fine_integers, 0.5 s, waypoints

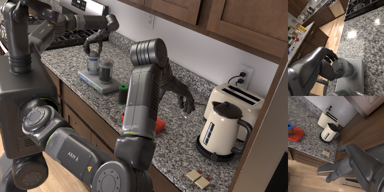R 340 -345 1271, 0 0 -100, 100 0 0, 96, tips 15 -12 123, 21 106 124, 4 106 125, -13 107 122, -28 104 102. L 463 546 1090, 0 0 -100, 74 -67 0, 44, tips 15 -17 125, 21 -76 126, 4 -76 125, -13 -77 122, -28 -79 110. Base. Camera -100 -848 1702, 49 71 -51, 85 -51 11
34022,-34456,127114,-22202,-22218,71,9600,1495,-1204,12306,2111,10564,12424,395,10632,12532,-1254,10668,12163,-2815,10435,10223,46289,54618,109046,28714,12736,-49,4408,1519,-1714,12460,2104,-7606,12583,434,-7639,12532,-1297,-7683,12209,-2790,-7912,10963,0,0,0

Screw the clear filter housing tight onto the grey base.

33969,-34431,127133,-22201,-22216,53,9600,1492,-1200,12307,2112,10562,12425,393,10631,12533,-1256,10666,12164,-2816,10434,10224,46310,54595,108912,28890,12371,-43,1806,1829,-5470,11332,2039,-5305,12072,425,-6377,12236,-1298,-6520,12208,-2794,-6794,10962,5,-3,3
